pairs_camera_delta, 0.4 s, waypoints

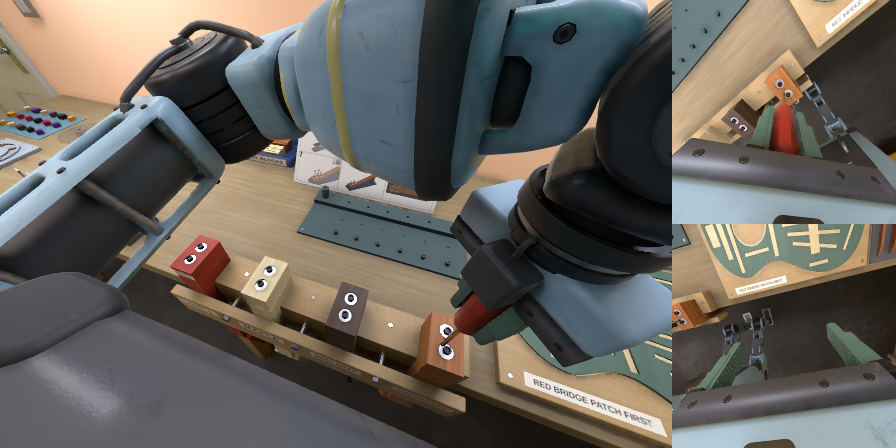R 404 126 84, 0 67 75, 94 25 -23, 110. L 137 88 237, -1 66 75, 31 71 -63, 26. Base. Head 20 48. Camera 449, 0 -67 -74

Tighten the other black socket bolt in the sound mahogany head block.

R: position x=+0 y=+0 z=+0 | L: position x=+0 y=-4 z=-4 rotation rx=-0.1 ry=+2.6 rz=+2.9 grip=-26 | base forward=+0 left=+0 turn_left=+0.0 | head pan=-0.1 tilt=+0.0
